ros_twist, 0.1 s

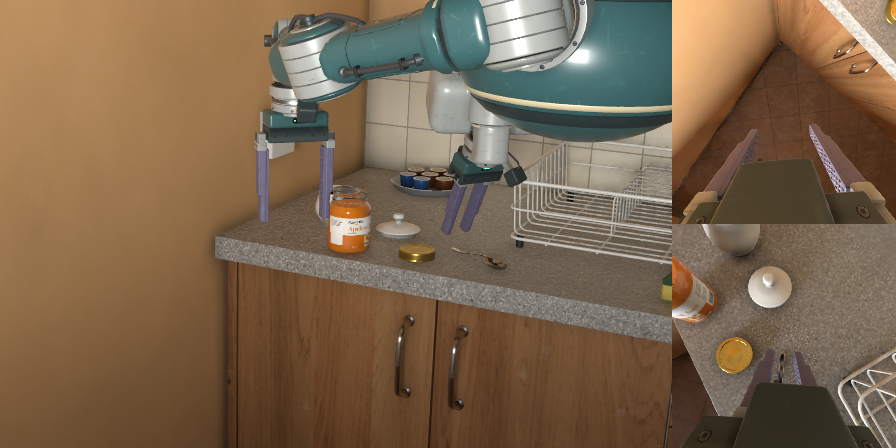R 279 -419 44, 31 -20 -93, -56 -83 0, 28. L 377 -25 147, 0 0 -100, -72 -69 1, 74. Camera -271 1190 526, 42 -87 -28, -90 -44 3

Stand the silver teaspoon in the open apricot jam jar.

right_twist: {linear: {x: 0.000, y: 0.000, z: 0.000}, angular: {x: 0.00, y: 0.00, z: 0.00}}
right_gripper: {position: 0.028}
left_twist: {linear: {x: 0.000, y: 0.000, z: 0.000}, angular: {x: 0.00, y: 0.00, z: 0.00}}
left_gripper: {position: 0.074}
